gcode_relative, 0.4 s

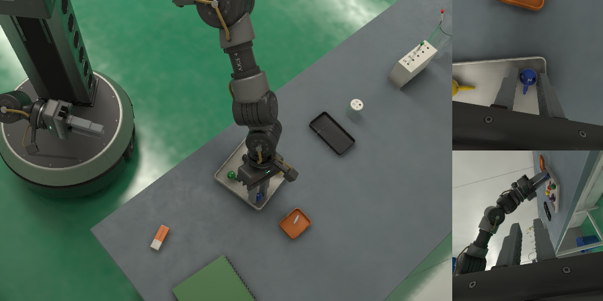R 407 336 146, 16 98 -10, -2 -10 -100, 18. L 485 737 23, 35 6 -93, 64 -74 19, 27. Camera 928 605 1246, -42 3 -91, -7 100 7

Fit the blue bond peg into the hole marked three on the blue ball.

T2 G91 G1 X0.0 Y0.0 Z0.0 A0.0 B0.0 C0.0 S0.0
